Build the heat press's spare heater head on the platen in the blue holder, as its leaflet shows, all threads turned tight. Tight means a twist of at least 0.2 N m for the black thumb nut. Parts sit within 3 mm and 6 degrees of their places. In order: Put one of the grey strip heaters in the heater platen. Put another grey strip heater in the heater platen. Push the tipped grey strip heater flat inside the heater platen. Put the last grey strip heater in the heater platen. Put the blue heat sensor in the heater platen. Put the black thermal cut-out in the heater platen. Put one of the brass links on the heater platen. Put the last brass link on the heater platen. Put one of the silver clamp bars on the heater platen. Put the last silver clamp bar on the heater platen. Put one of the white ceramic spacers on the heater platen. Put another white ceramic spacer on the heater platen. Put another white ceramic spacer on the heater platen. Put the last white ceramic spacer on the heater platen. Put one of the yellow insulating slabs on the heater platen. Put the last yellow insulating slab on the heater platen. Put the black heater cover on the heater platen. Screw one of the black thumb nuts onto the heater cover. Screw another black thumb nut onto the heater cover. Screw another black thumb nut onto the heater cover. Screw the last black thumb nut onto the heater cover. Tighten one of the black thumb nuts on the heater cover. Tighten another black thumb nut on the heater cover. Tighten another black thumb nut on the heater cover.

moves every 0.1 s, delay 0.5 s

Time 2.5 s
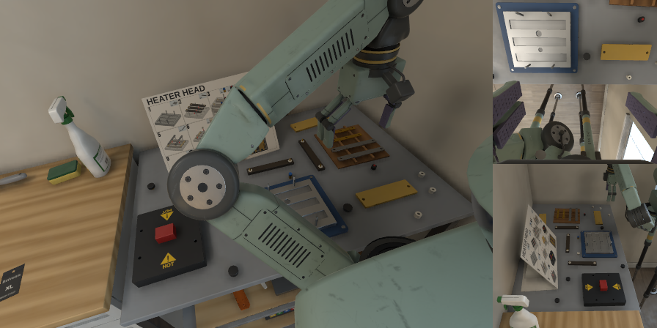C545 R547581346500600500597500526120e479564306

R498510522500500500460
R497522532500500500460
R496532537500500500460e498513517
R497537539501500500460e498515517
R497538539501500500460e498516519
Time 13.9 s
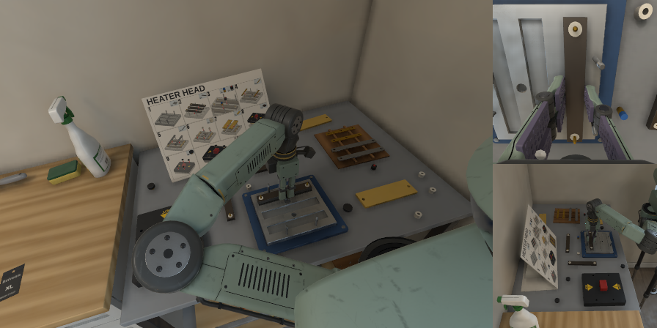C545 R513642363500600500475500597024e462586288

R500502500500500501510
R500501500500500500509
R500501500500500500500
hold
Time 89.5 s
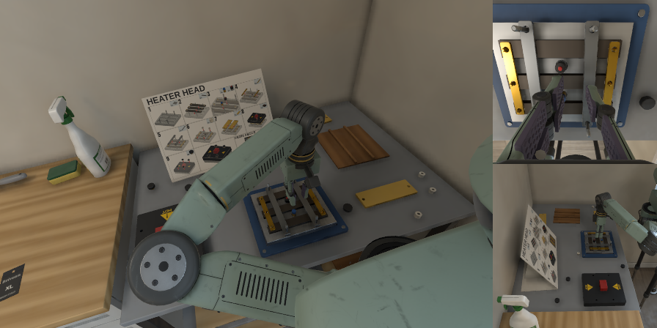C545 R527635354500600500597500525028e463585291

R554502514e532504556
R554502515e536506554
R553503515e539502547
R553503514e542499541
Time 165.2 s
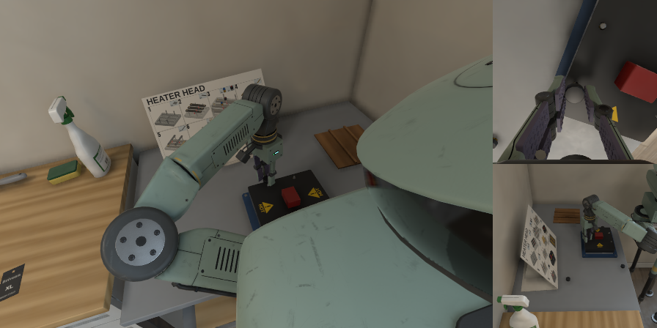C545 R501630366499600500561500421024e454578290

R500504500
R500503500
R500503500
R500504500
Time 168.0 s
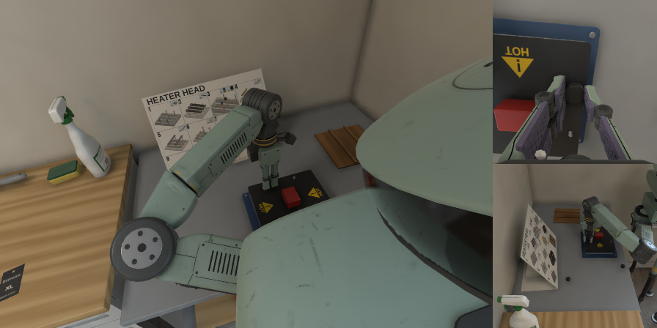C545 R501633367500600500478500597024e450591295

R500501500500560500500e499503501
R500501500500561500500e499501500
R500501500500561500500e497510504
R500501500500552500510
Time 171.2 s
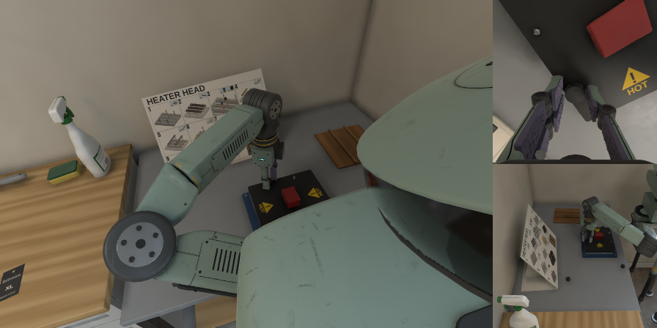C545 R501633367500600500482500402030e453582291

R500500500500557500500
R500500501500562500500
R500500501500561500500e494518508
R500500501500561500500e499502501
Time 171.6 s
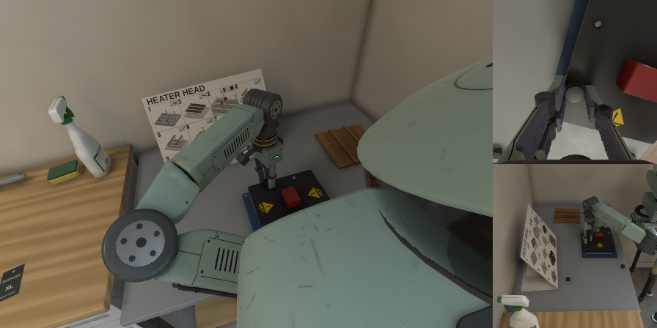C545 R501633366500600500552500414024e453581291

R500500500500560500500e500500500
R500500500500560500500e499503501
R500500500500560500500e501499501
R500500501500561500500e501496499
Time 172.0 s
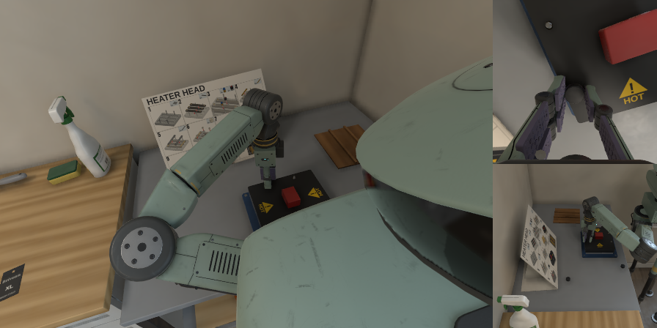C545 R501633366500600500468500405024e449591295

R500500500500562500500e501500502
R500500500500561500500e501500502
R500500500500562500500e501497498
R500500500500561500500e501498500
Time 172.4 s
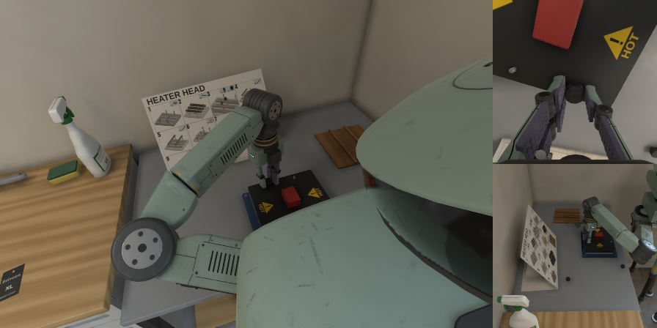C545 R501633366500600500407500464024e449591295

R500500500500560500500e500501501
R500500500500561500500e500501502
R500500500500562500500e499503501
R500500500500560500500e500501501
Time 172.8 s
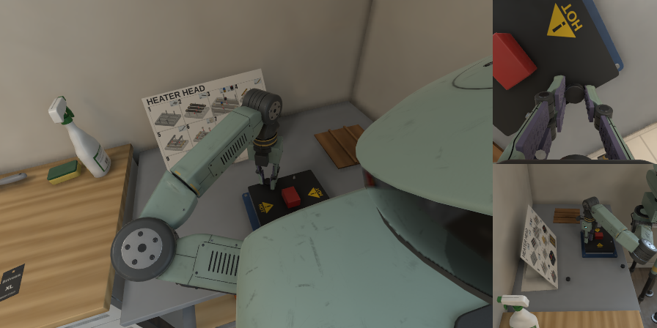C545 R501633367500600500415500552024e449591295

R500500500500560500500e502496500
R500500500500560500500e501498500
R500500500500561500500e500500501
R500500500500561500500e500498498
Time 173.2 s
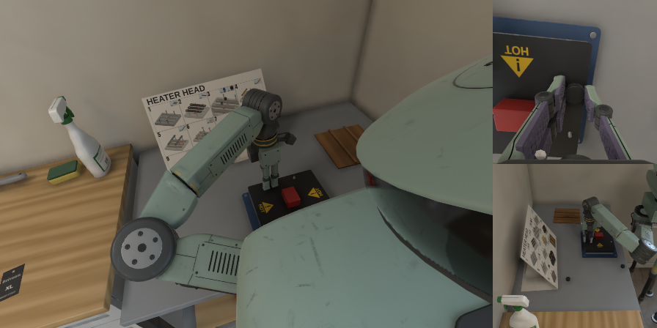C545 R501633367500600500477500597024e449591295

R500500500500560500500e499502500
R500500500500561500500e499503501
R500500500500561500500e497512506
R500500500500558500500
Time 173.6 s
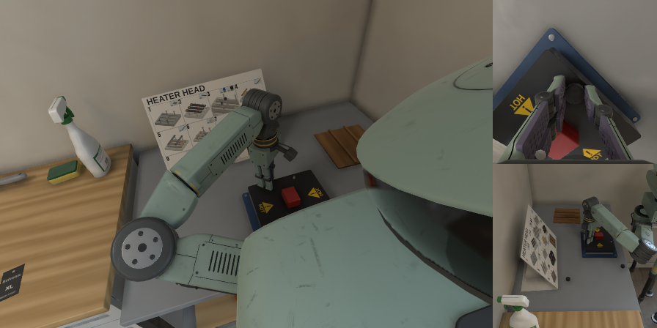C545 R501633367500600500561500579024e449591295

R500500500500535500500
R500500500500513500500
hold
hold
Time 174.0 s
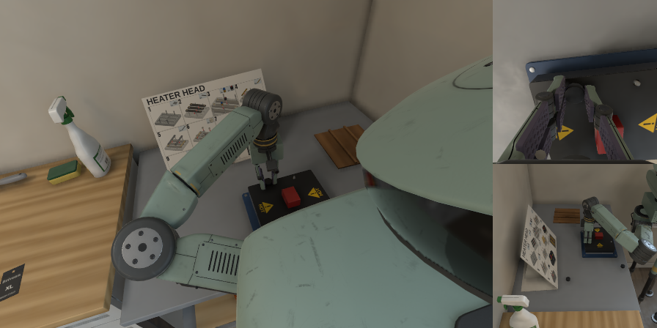C545 R501633367500600500600500491024e449593296

R500500500500475500510
R500500500500451500506e506473486
R500500500500439500500
R500499500500439500500
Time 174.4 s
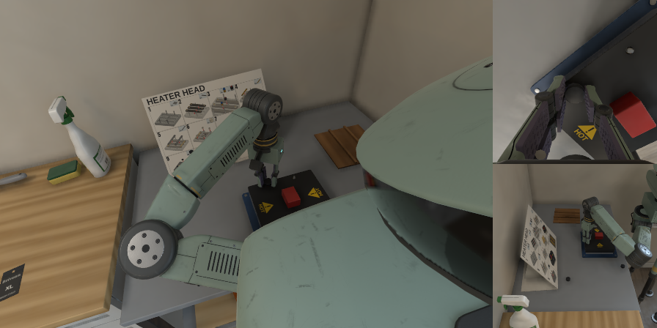C545 R501633367500600500592500460024e448598299

R500499500500439500500
R500500500501440500500e507483492
R500500500501439500500e501497497
R499500500500439500500e498505501
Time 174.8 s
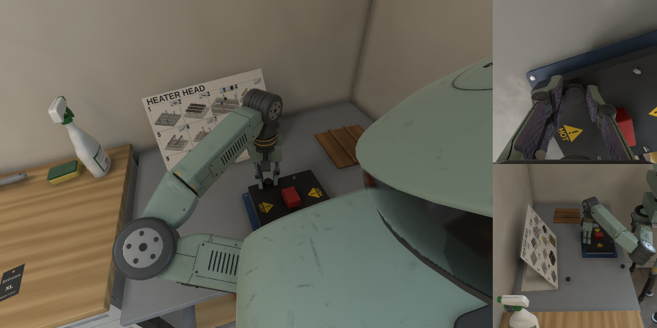C545 R501633367500600500600500505030e449593296

R500500500500438500500e499502500
R500500500500439500500e500500500
R500500500500439500500e499501500
R500500500500440500500e500499499
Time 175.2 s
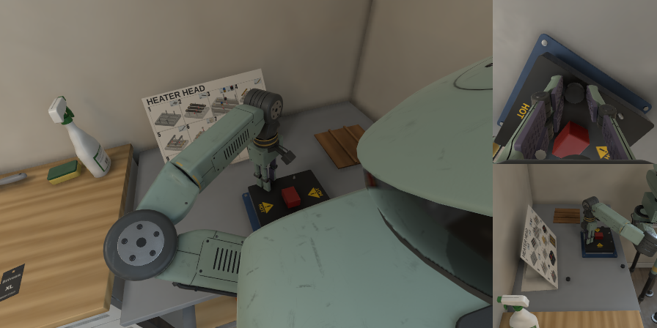C545 R501633367500600500549500587030e453582291

R500500500500439500500e501497498
R500500500500439500500e499501499
R500500500500439500500e499502500
R500500500500440500500e501498499
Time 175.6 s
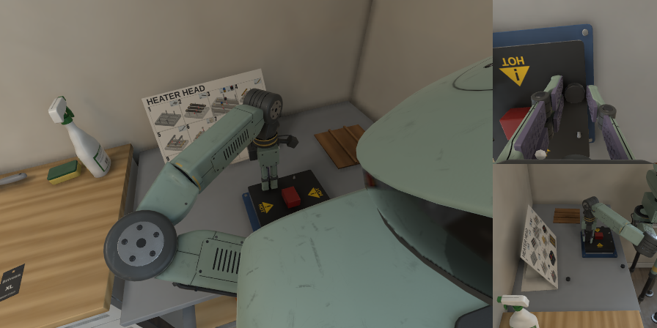C545 R501633367500600500462500593030e453582291

R500500500500440500500e501498499
R500500500500440500500e498504501
R500500500500438500500e498504501
R500500500500439500500e501499500
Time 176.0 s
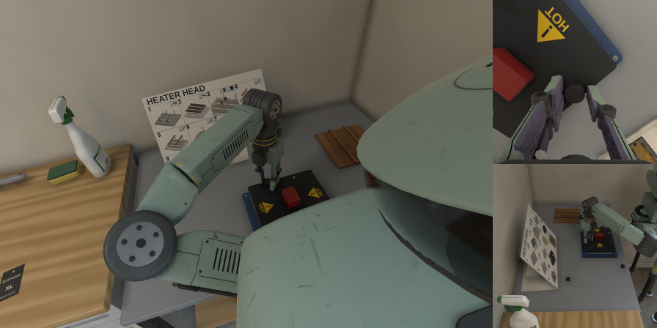C545 R501633367500600500404500528030e453582291

R500500500500439500500e501499500
R500500500500439500500e500501501
R500500500500440500500e501498500
R500500500500440500489e501498500
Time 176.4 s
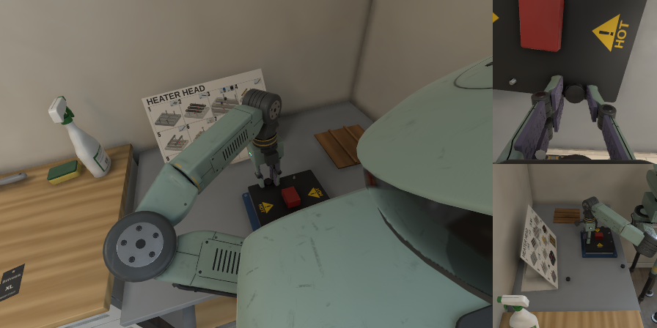C545 R501633367501600500418500443030e452583291

R500500500500440500500e504491497
R500500500500448500500e502496499
R500500501500488500500
R500500501500533500500
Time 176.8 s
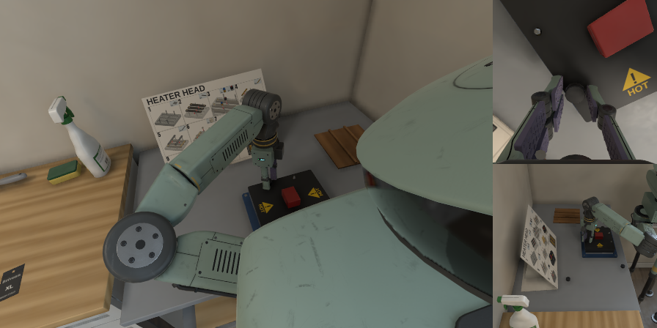C545 R501633367500600500494500400030e453582291

R500500500500557500500
R500500500500561500500
R500500501500561500500e495517508
R500500501500561500500e499503502
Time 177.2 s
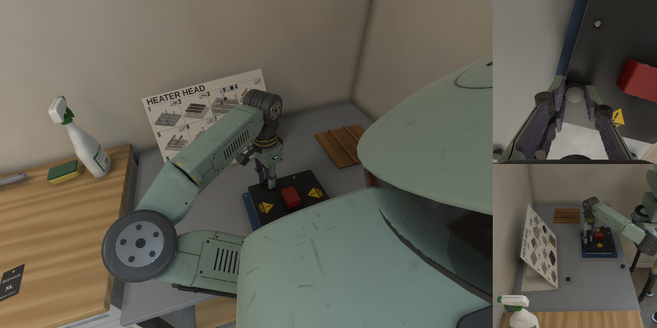C545 R501633366500600500552500414024e453582291

R500500501500561500500e501496498
R500500500500562500500e501498499
R500500500500560500500e501500502
R500500500500561500500e501497500
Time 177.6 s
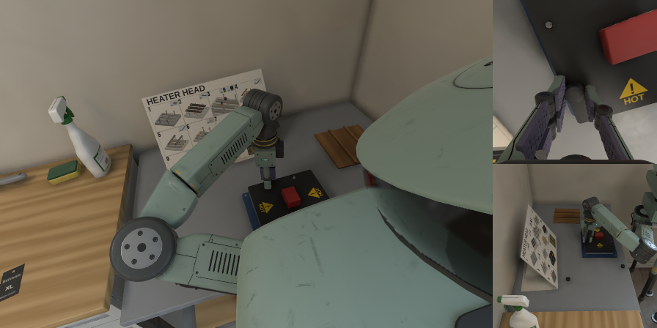C545 R501633366500600500469500405024e449592295

R500500500500561500500e500502503
R500500500500561500500e500503503
R500500500500560500500e501498500
R501500500500561500500e501498500
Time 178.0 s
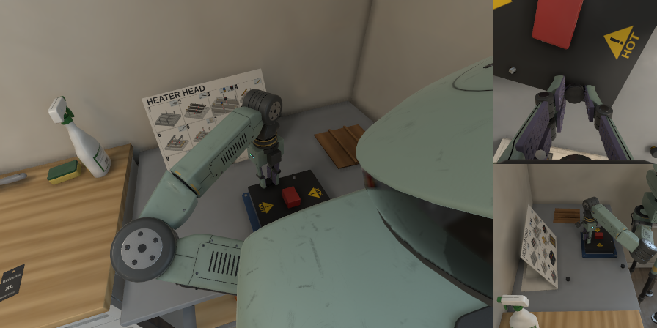C545 R501633367500600500406500465024e449591295

R500500500500560500500e500501501
R500500500500561500500e501497499
R500500500500562500500e501497499
R500500500500562500500e500500500
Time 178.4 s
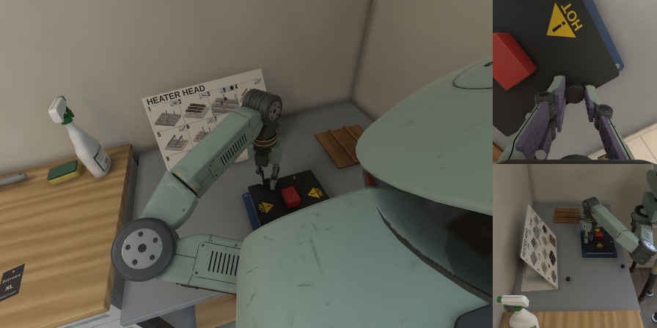C545 R501633367500600500409500542024e449592295

R500500500500561500500e500499500
R500500500500561500500e500502503
R500500500500561500500e499504502
R500500500500561500500e501499501
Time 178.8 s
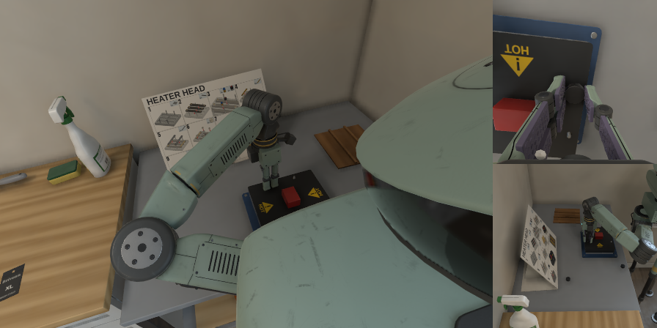C545 R501633367500600500475500597024e449591295

R500500500500561500500e501497499
R500500500500562500500e500500500
R500500500500561500500
R500500500500556500500
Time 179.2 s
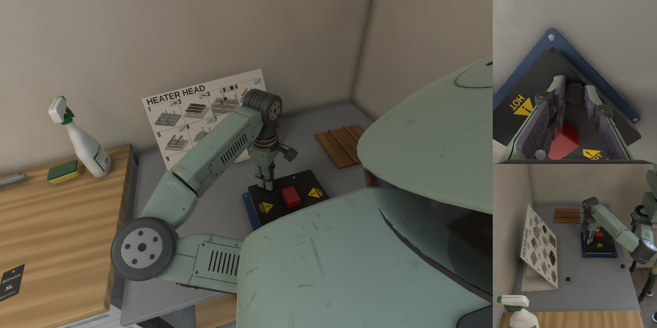C545 R501634367500600500569500572024e449592295

R500500500500537500500
hold
hold
hold
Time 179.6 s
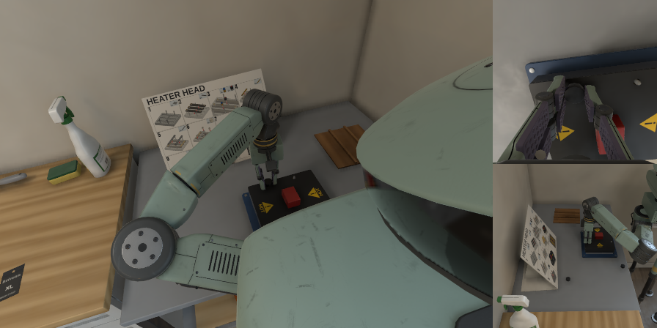C545 R501634367500600500600500492024e449594296

R500500500500475500510e503485492
R500500500500451500506
R500500500500440500500
R500499500501439500500e510468485
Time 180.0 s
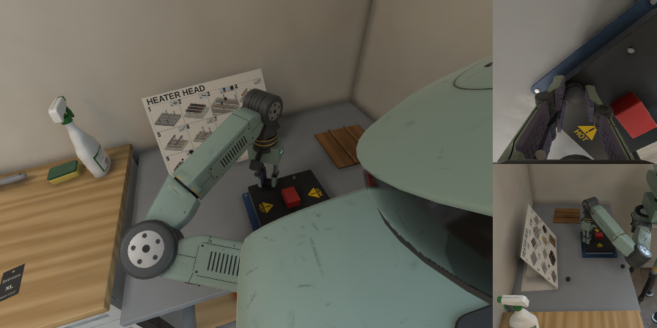C545 R501634367500600500592500460024e448599299

R499499500501440500500
R500499500500440500500e506483492
R500500500500440499500e501499499
R500501500500440499500e500501500
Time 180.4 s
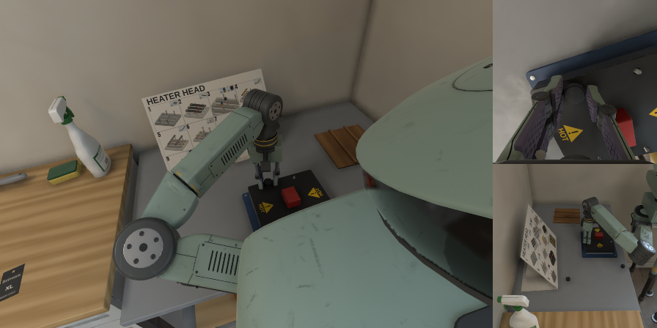C545 R501634367500600500599500517030e450590295

R500500500500438500500e501498499
R500500500500440500500e500500501
R500500500500439500500e499501500
R500500500500438500500e499502501
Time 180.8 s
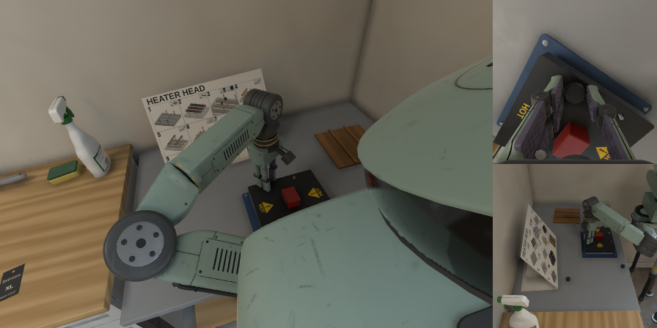C545 R501633367500600500550500587030e453582291

R500500500500440500500e500501500
R500500500500439500500e499503501
R500500500500439500500e500501501
R500500500500439500500e501498499
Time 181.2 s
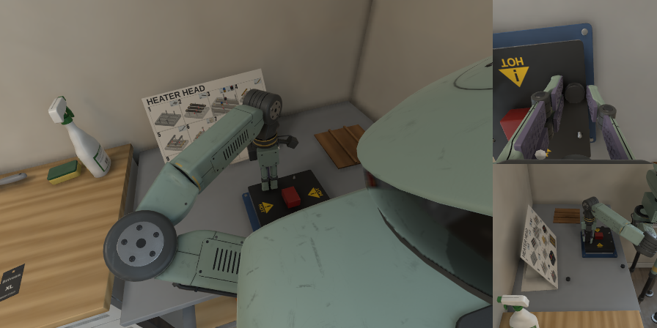C545 R501633367500600500462500592030e453582291

R500500500500439500500e501499500
R500500500500438500500e500501501
R500500500500439500500e501498500
R500500500500440500500e501498499
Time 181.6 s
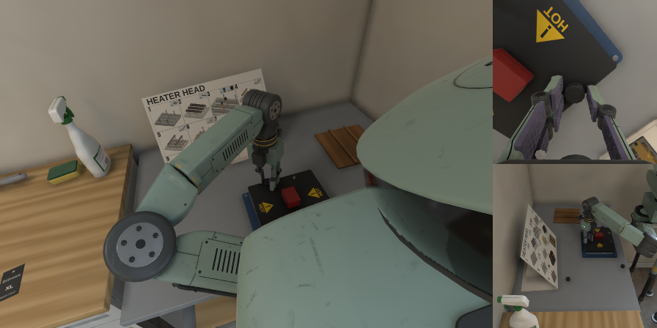C545 R501634367500600500404500528030e452583291

R500500500500439500500e500501501
R500500500500439500500e500500500
R500500500500439500500e501497499
R500500500500439500489e500500500
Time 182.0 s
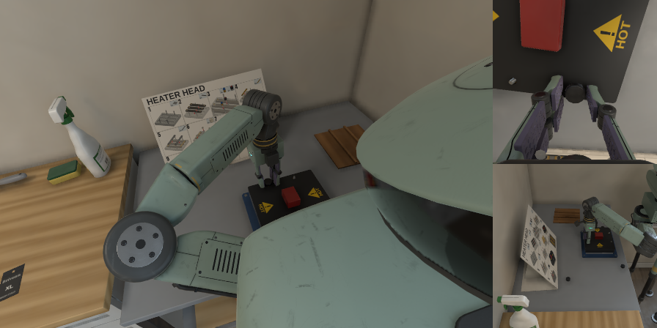C545 R501634367500600500412500452030e452582291

R500500500500438500500e503493497
R500500500500447500500e505490497
R500499500500489500500
R500499501500535500500e490523509
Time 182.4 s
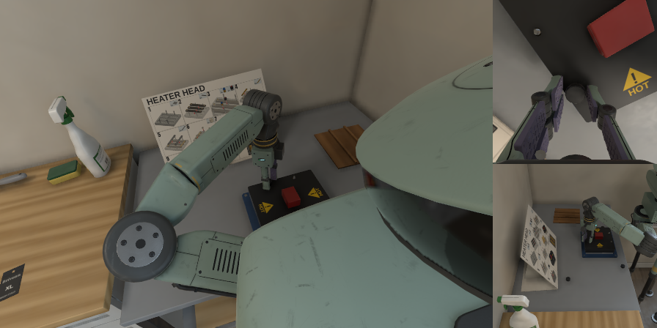C545 R501634367500600500482500402030e453582291

R500499500500556500500
R500499500500560499500
R500499500500562499500e494518507
R500499500500560500500e499504503
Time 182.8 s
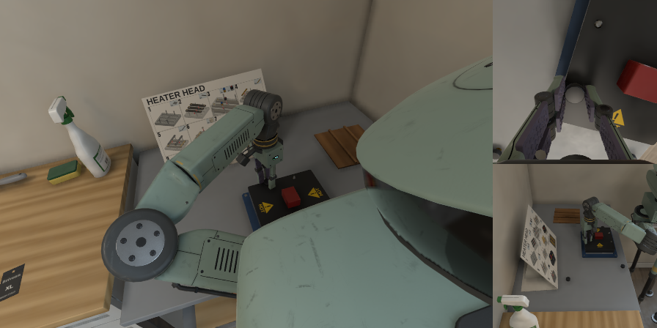C545 R501634366500600500551500414024e453580290

R501499500500561500500e501497500
R500499500500561500500e500501501
R500499500500561500500e499503502
R500499500500561500500e500499500
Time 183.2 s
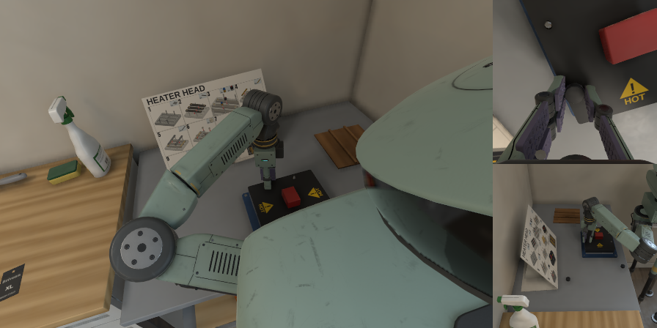C545 R501634366500600500469500405024e449591295

R501499500500561500500e501496499
R500499500500560500500e500500500
R500499500500561500500e501498500
R500499500500561500500e501497499
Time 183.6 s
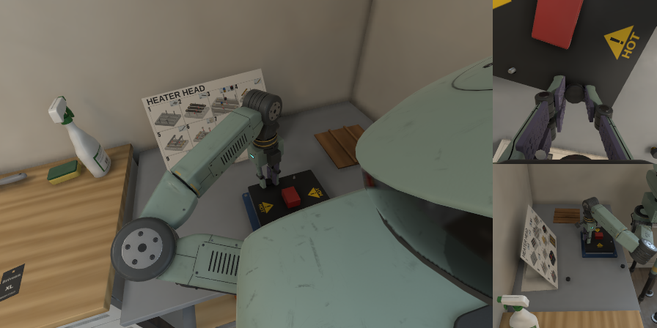C545 R501634367500600500406500465024e449592295

R500499500500561500500e499503501
R500499500500561500500e500501501
R500499500500561500500e500499500
R500499500500561500500e500500501
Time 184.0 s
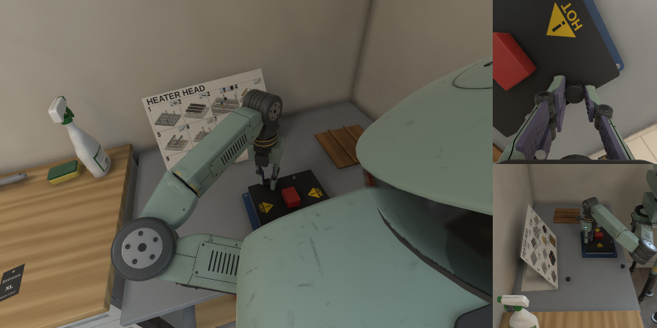C545 R501634367500600500414500551024e449591295

R500499500500561500500e501498500
R500499500500562500500e501496498
R500499500500562500500e500500500
R500499500500561500500e500500500
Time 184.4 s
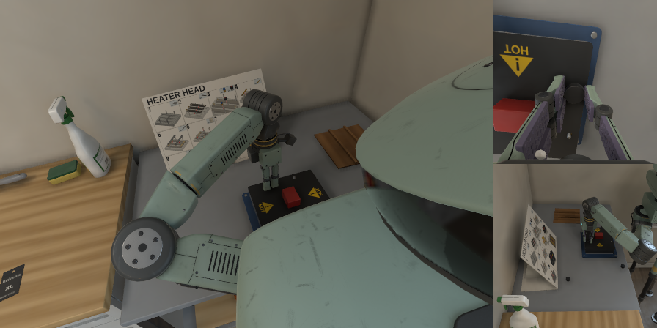C545 R501634367500600500486500599024e449591295

R500499500500561500500e500501501
R500499500500560500500e499504502
R500499500500562500500e496515507
R500499500500557500510
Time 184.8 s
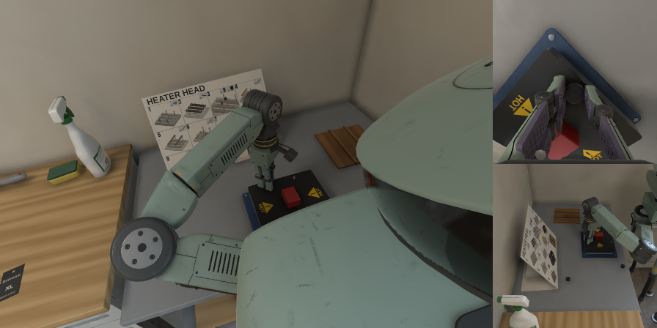C545 R501634367500600500560500580024e449591295

R500499500500536500500
R500500500500513500500
R500501500500502500500
hold
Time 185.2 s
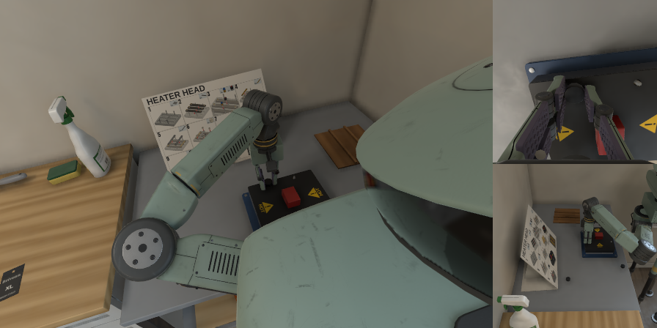C545 R501634366500600500600500491024e449594296

hold
hold
R500489500
R498478500500498500500
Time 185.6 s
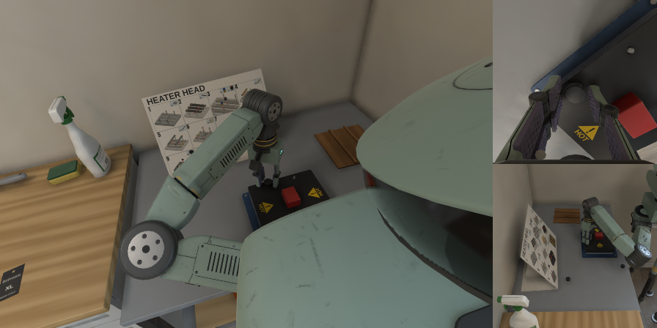C545 R501634367500600500592500460034e448599299

R489473502500489500500
R477478504500478500503e504481487
R464491507500467500500e503485480
R456506508500459500500e502492479
R452513508500455500500e501496480
